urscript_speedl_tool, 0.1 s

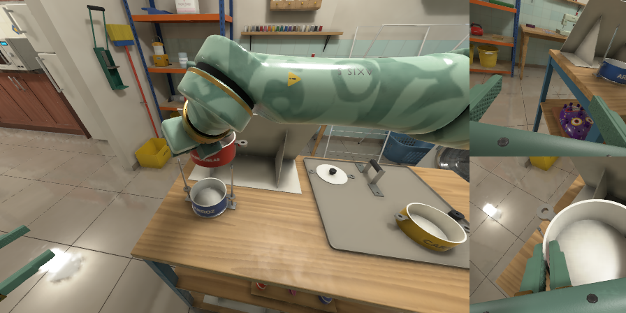R -98 198 285, -42 72 55, 80 1 60, 6. L -451 369 153, 44 7 90, 90 2 -44, 110. Base. Head 18 38. Camera 444, 0 62 78, 100 0 0

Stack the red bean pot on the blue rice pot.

speedl(in_tool([0.001, -0.060, 0.047, 0.07, 0.04, -0.06]), a=5) # right
rq_move(254) # right
speedl(in_tool([0.000, 0.000, 0.000, 0.00, 0.00, 0.00]), a=5) # left
rq_move(0) # left
set_base([0.000, 0.000, 0.00])
set_head([0.00, 0.00])
